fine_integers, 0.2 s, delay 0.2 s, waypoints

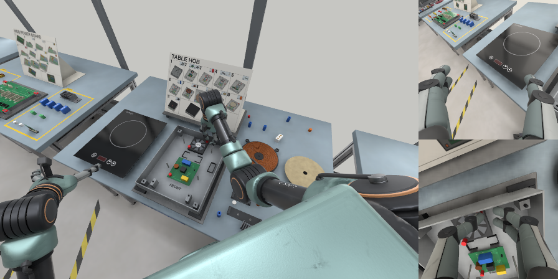R 566 -211 919, 0 0 -100, -87 -50 0, 15, tips 0 -16 146, 12 16 147, -12 15 147. L 509 294 1067, 80 13 -59, -2 -97 -24, 126, tips 0 75 145, 12 -74 147, -12 -74 147. Base. Head -22 52. Camera 123 -28 1537, 57 -23 -79, -37 -93 0
56633,-21119,91914,27182,-15710,46,1495,0,-1636,14583,1151,1591,14671,-1152,1548,14652,50878,29445,106671,-26214,1865,-13023,12610,0,7514,14544,1151,-7407,14654,-1152,-7407,14654,0,0,0,-3842,9083

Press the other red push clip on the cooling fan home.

56593,-21094,91208,27308,-15595,88,1463,0,-1570,14589,1151,1604,14667,-1152,1581,14630,50877,29361,106694,-26246,1832,-12999,12610,0,7516,14544,1151,-7410,14652,-1151,-7410,14652,-18,46,0,-3834,9084
